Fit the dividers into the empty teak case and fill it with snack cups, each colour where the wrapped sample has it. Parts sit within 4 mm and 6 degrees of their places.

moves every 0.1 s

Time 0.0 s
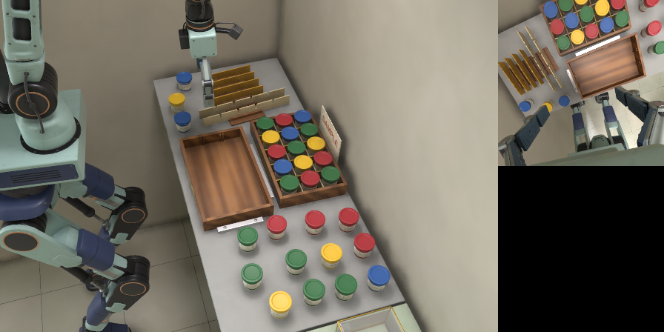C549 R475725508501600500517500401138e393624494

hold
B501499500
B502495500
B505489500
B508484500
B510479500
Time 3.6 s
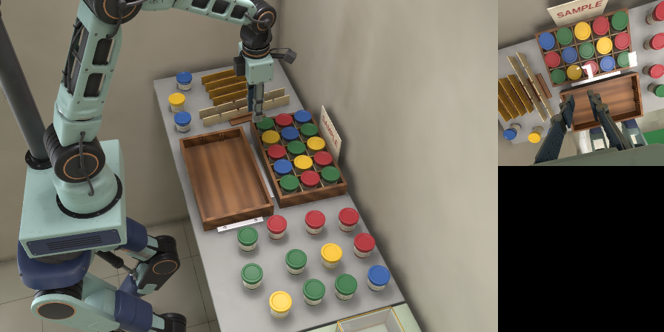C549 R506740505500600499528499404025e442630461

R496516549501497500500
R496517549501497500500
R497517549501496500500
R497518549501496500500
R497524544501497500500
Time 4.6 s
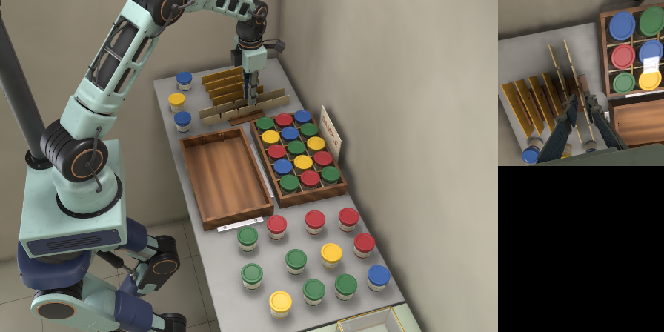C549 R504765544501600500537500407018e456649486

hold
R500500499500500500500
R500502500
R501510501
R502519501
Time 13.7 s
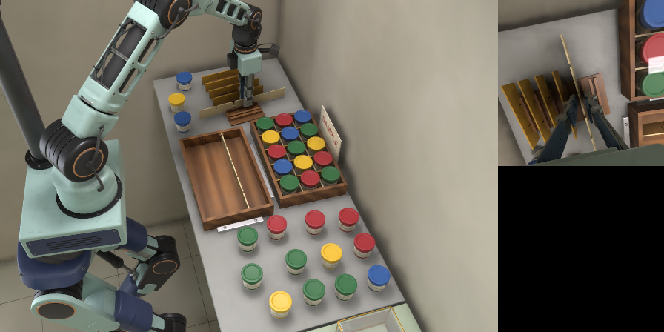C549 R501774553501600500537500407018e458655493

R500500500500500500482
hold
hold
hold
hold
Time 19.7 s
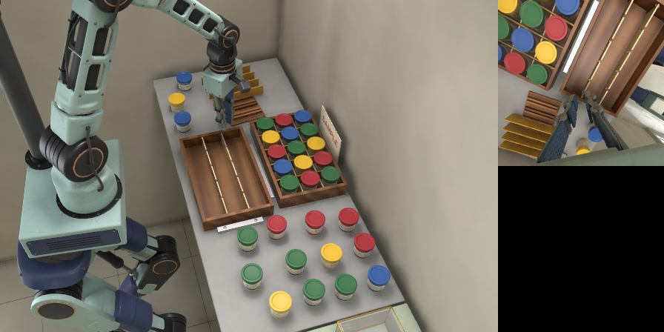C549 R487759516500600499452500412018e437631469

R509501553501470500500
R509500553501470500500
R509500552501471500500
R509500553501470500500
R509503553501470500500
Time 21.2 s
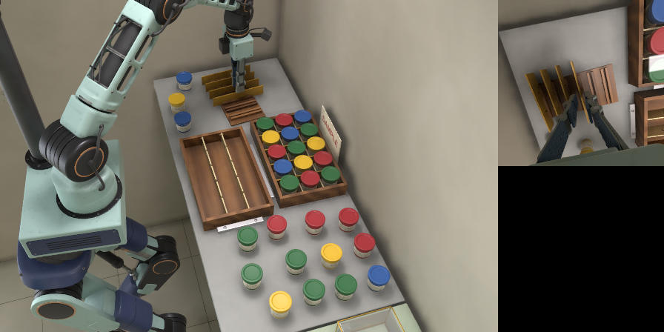C549 R495768560500600500537500407018e454654495

R500520500
R500517500
R500510499
R500503500
hold
hold
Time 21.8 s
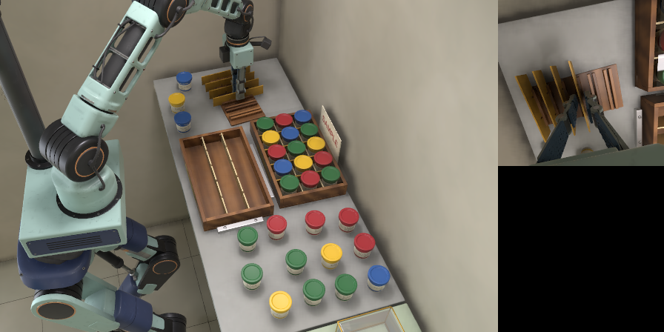C549 R495773560500600500537500407018e456657497

R500500500500501500482
hold
hold
hold
hold
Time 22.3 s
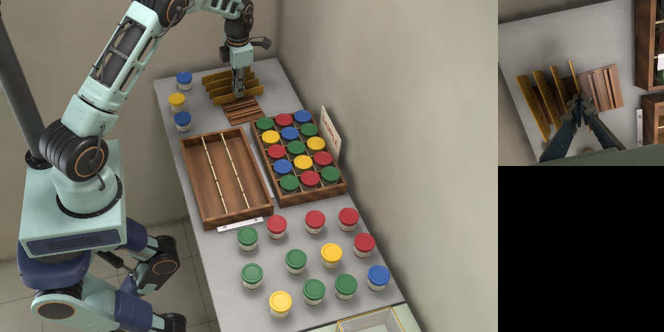C549 R495773560500600500536500407002e456657497

hold
R500497500
R500484500
R500471499
R498467494
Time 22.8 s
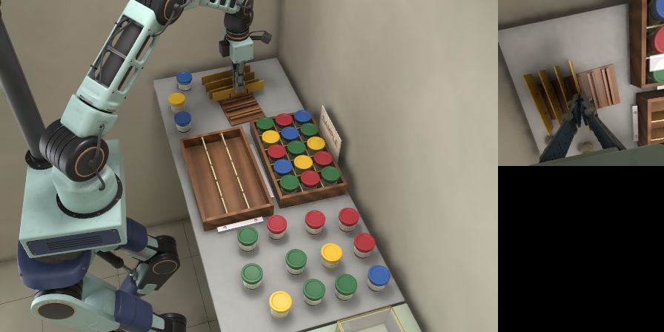C549 R495767560500600500536500407002e454654495

R497471487
R494482474499501501500
R491492463
R490498456499502502500
R489499454499502502500
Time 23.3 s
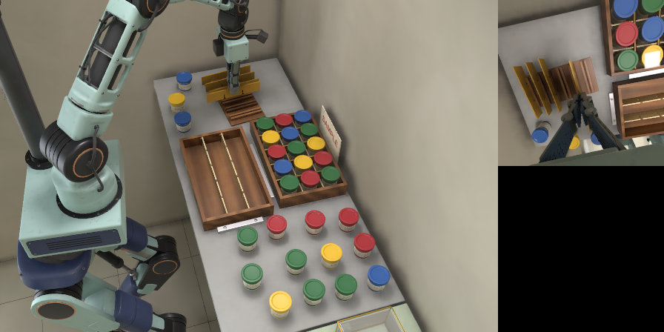C549 R491758547500600500535500406002e449642483

R489500452499502502500
R488500451499502502500
R488500452498502502500
R489500454498502502500
R489501454499502502500
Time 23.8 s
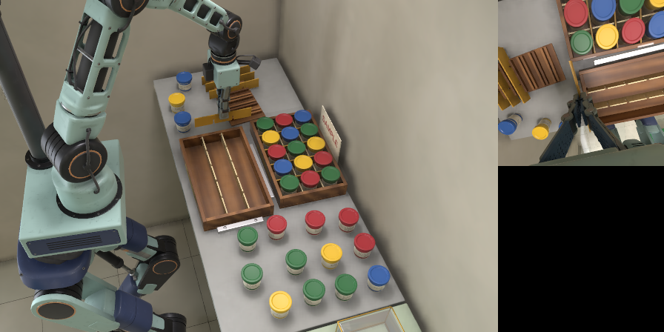C549 R484758518496600499531500405002e442632468

R489503454499502502500
R491507463
R494510476499501501500
R497507488
hold
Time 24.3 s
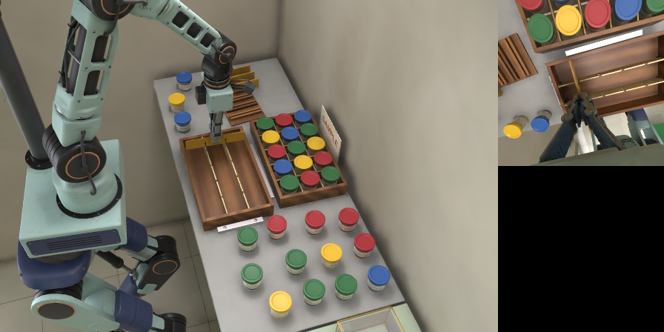C549 R480762501494600499528500404002e438629461

hold
hold
R501503500
R502505500499501501500
R501504500
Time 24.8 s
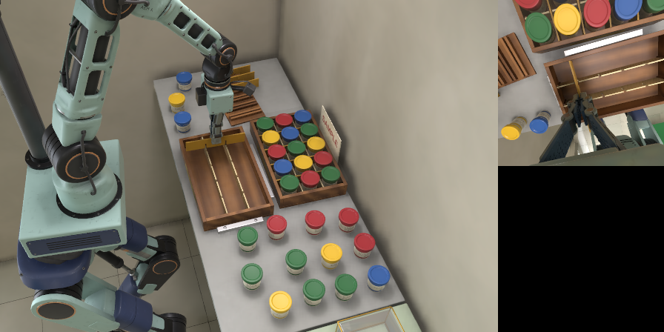C549 R480763501494600498528500404002e440630462

R500503501500500500500
R500505500
R500507500
R501506500500500499500
R501504500501500498500
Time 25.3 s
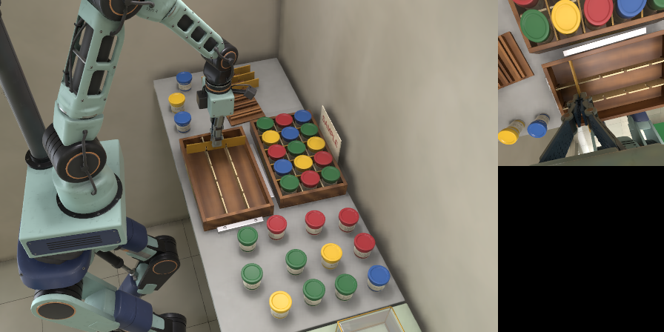C549 R481766501494600498528499404002e441630463

R500503500501500497500
R500504500501500497500
R499508500501500497500
R499511500501500497500
R499513500
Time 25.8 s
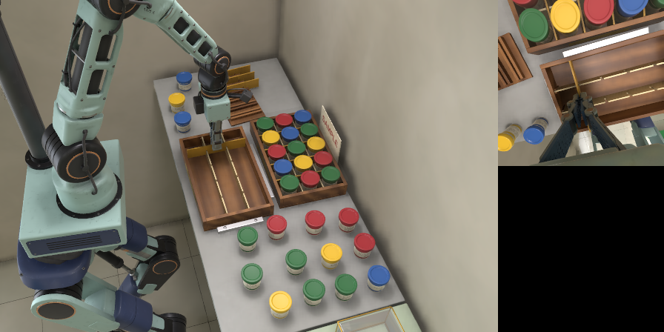C549 R480769501500600500528500404002e441630464

R499514500
R500511499
R500508499
R500505500
R500505500500500499500
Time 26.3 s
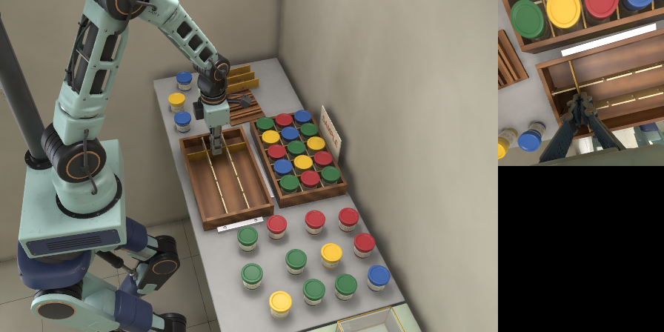C549 R480773501500600500528500404002e443632466

hold
hold
R500505500500500499512
hold
hold
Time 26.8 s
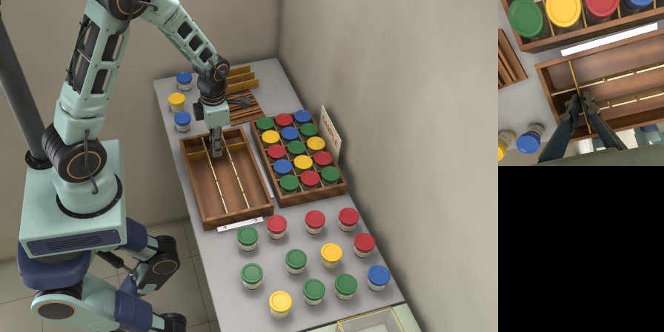C549 R480774501500600499528499404010e443632467

hold
R500497500
R501483501
R501469504
R502465514
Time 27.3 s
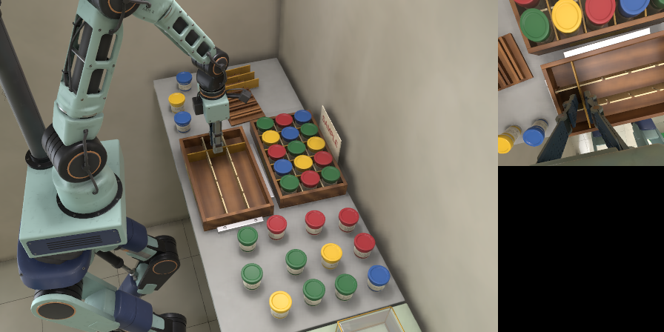C549 R480767502501600500528500404018e439630464

R504471526500499501500
R507482539500498501500
R508493548500498500500
R508499552500498500500
R508500552500498500500
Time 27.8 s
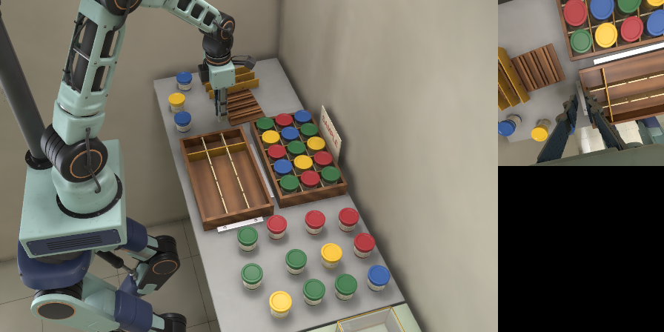C549 R484758523501600500531499405018e441633471

R508501551500498500500
R507501550501498500500
R508500551501498500500
R508500550501497500500
R508503551
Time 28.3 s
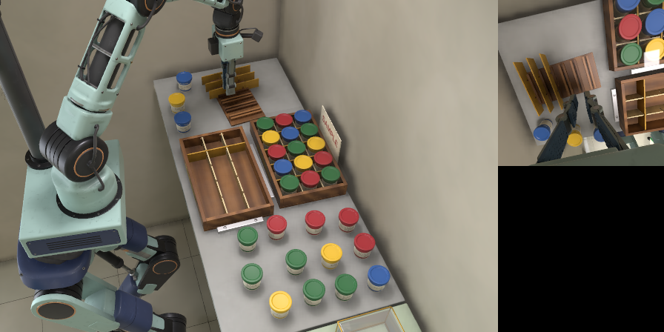C549 R488758549500600499534499406018e449645487

R508507548501498499500
R506513536
R504516522
R502511510
hold
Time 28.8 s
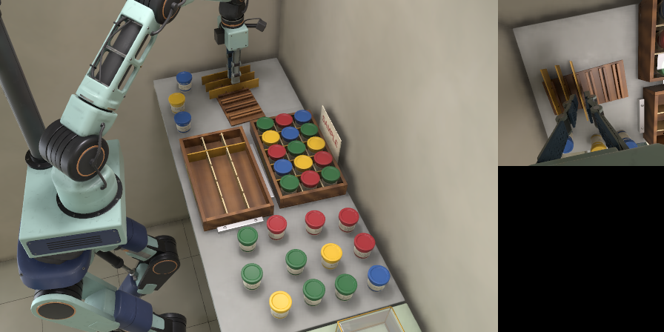C549 R491764568500600499537499407018e452657499

R500500500
hold
R501501500
R501509501
R501518502500499500500
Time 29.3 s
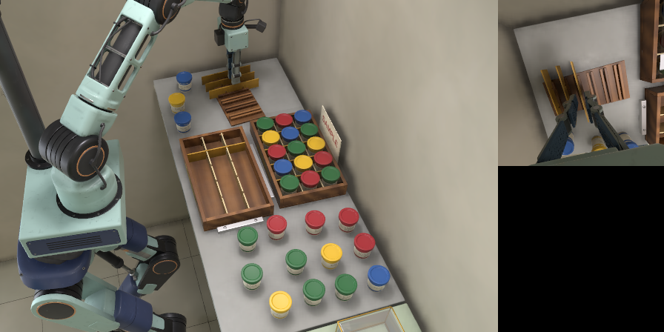C549 R491765568501600500537500407018e453658499

R500521501
R500517500
R500509500
hold
hold
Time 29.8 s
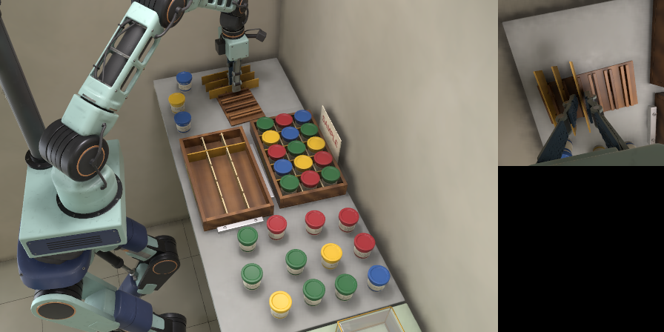C549 R492773569501600500537500407018e454661501

R500500500
R500501500500500500482
hold
hold
hold
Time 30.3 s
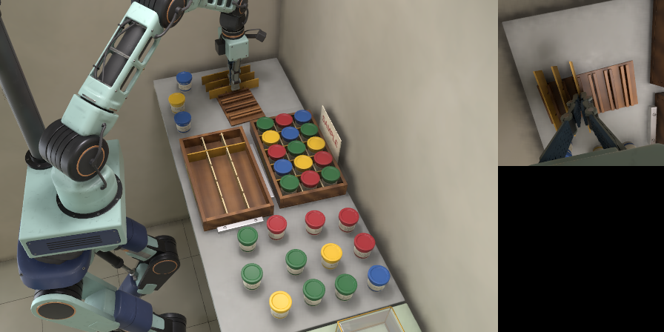C549 R492773569501600500537500407003e454661501

hold
hold
R500497500
R500482500
R500467499
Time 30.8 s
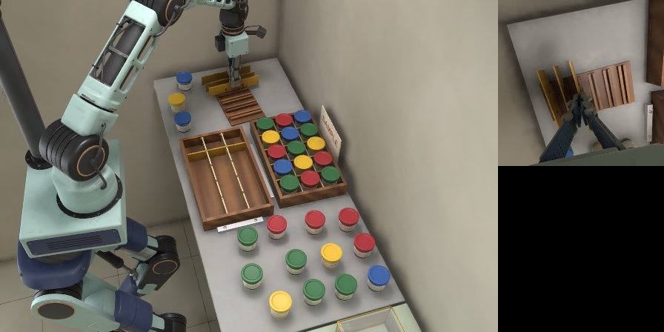C549 R492770569501600500537500407002e453659501

R499464491
R498473481500501501500
R497484466
R497495454499502502500
R496499447
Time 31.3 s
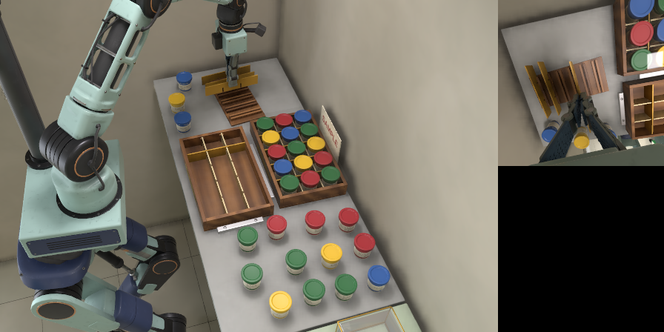C549 R490758552499600501535501406002e450646489

R496500447498502502500
R496500447498502502500
R496500447499502502500
R495500447499502502500
R495500447
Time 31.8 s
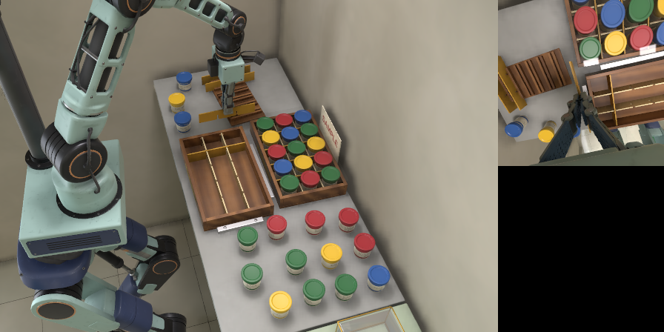C549 R487758522497600500532501405002e445635472

R496500447498502501500
R496500447498502502500
R496501446499502502500
R496502448499502502500
R496506458
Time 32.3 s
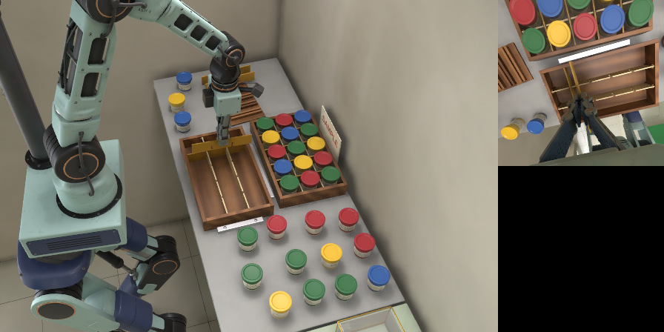C549 R485759493494600499528501404002e438628459

R498511471499501501500
R499508485
R500502496499500500500
R500500500
hold
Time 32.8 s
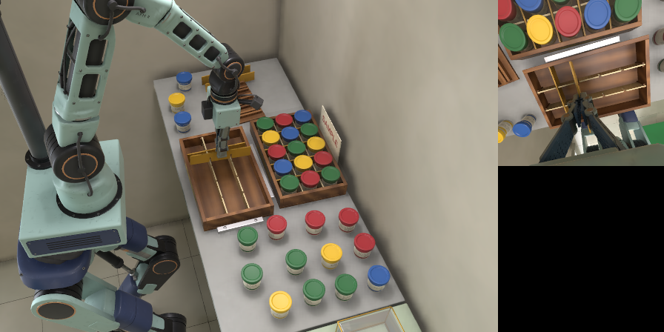C549 R484762488494600498528500404002e438628457

hold
R500502500
R501504500
R501506500
R500506500
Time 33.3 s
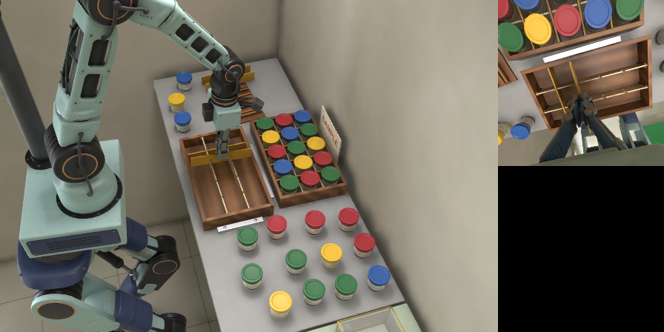C549 R485763488493600498528500404002e440628457

R500506500500500499500
R501505501500500498500
R500504500501500497500
R499504500501500497500
R499507500501500497500
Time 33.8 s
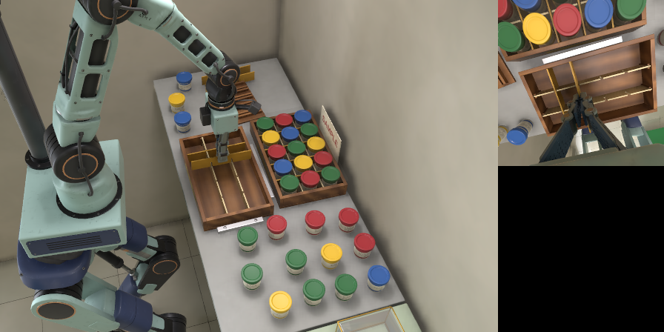C549 R485766488498600499528500404002e440629458

R499511500501500497500
R499513499
R499513499
R500511500
R500508500500500499500
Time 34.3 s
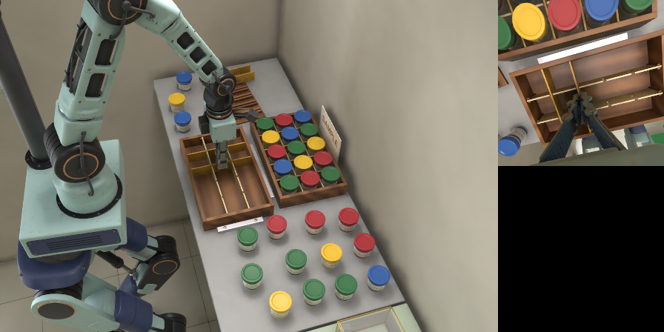C549 R484773488500600500528500404002e443630460

R500504500
hold
hold
R500502500500500500512
hold
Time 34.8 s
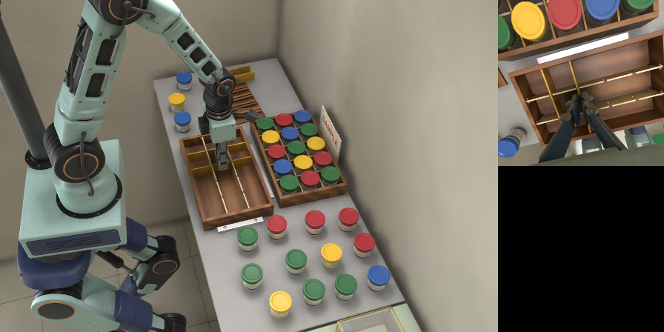C549 R484774488500600500528499404012e443631460

hold
hold
R500491500
R500476501
R500467509
